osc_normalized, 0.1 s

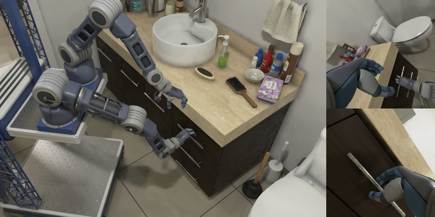R 771 120 68, 54 54 -64, 45 45 77, 28, tips 13 17 104, 18 58 105, 7 56 105, -12 58 102. L 693 32 374, 0 0 -100, -97 -26 0, 51, tips 12 -7 105, 18 -71 106, 3 -71 105, -10 -72 102. Camera 774 -931 1325, -10 70 -71, 99 15 0

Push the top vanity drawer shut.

[-0.016, -0.014, 0.014, 0.000, 0.000, 0.000, 0.14, 0.001, 0.011, 0.000, 0.000, 0.000, 0.000, -0.005, 0.006, 0.000, 0.003, 0.017, 0.002, 0.000, 0.000, 0.000, 0.000, 0.000, 0.000, -0.27, 0.000, 0.000, 0.000, 0.000, 0.000, 0.000, 0.000, 0.000, 0.000, 0.000, 0.000, 0.000]
